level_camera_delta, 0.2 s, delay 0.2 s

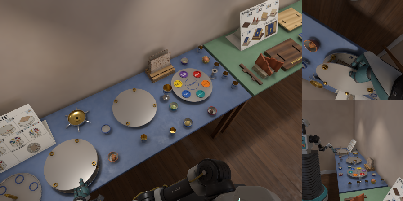R -337 1188 237, -38 24 90, 12 97 -21, 0, tips 13 40 123, 21 53 125, 2 53 125, -13 53 123, -27 58 109. Base. Camera 1268, 2 85 53, 100 -2 0

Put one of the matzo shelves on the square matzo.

R503517496479500494500t504534481i498483492m503485491r501494498l500500500 B500500500
